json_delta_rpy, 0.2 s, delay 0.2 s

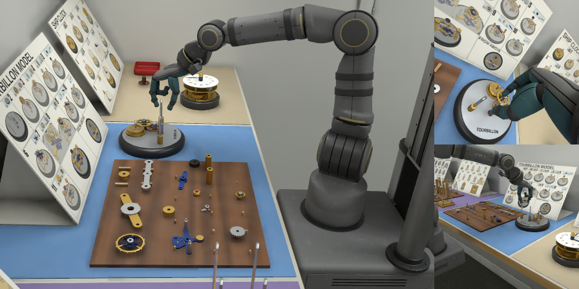R 465 -190 976, 6 7 -100, 92 -38 3, 13, tips 13 22 105, 13 57 105, 6 37 59. Base. Camera 426 936 1477, -8 -88 -47, -100 6 6

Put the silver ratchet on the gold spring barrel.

{"arm": {"position": {"x": -13.1, "y": 48.7, "z": 0.4}, "rotation": {"roll": -0.1, "pitch": -0.1, "yaw": -4.4}, "grip": 0.15}}
